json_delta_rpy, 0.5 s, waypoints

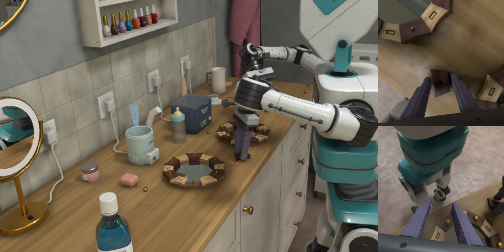R 290 -209 134, -42 49 -76, 76 64 0, 47. L 399 -12 21, 12 6 -99, 47 -89 0, 46. Base. Camera 276 1338 715, 21 -90 -39, -98 -21 -5

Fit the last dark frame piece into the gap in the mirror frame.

{"right": {"position": {"x": -0.1, "y": 0.0, "z": 0.0}}, "left": {"position": {"x": 0.0, "y": 0.0, "z": -6.4}, "rotation": {"roll": 0.0, "pitch": -0.1, "yaw": 0.0}, "grip": 0.30}}
